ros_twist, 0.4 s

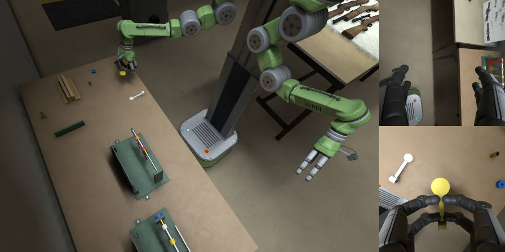R 480 -407 89, 18 -2 -98, 51 -85 11, 2, tips 19 -10 129, 18 8 129, -18 9 130, -18 -9 130. L 218 588 261, 43 27 -86, 90 -13 41, 126, tips 18 74 147, 18 -74 147, -18 -74 147, -18 74 147. Base. Camera 806 427 948, -40 -33 -86, -77 62 12

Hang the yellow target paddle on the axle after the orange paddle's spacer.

right_twist: {linear: {x: 0.044, y: 0.126, z: 0.019}, angular: {x: -0.28, y: -0.25, z: 0.92}}
right_gripper: {position: 0.000}
right_thumb: {thumb_x: 0.000, thumb_y: 0.000, thumb_z: 0.000}
right_index: {index_x: 0.000, index_y: 0.000, index_z: 0.000}
right_middle: {middle_x: 0.000, middle_y: 0.000, middle_z: 0.000}
right_ring: {ring_x: 0.000, ring_y: 0.000, ring_z: 0.000}
left_twist: {linear: {x: 0.001, y: 0.001, z: -0.001}, angular: {x: 0.00, y: 0.00, z: 0.00}}
left_gripper: {position: 0.126}
left_thumb: {thumb_x: 0.000, thumb_y: 0.000, thumb_z: 0.000}
left_index: {index_x: 0.000, index_y: 0.000, index_z: 0.000}
left_middle: {middle_x: 0.000, middle_y: 0.000, middle_z: 0.000}
left_ring: {ring_x: 0.000, ring_y: 0.000, ring_z: 0.000}
cmd_vel: {linear: {x: 0.000, y: 0.000}, angular: {z: 0.000}}
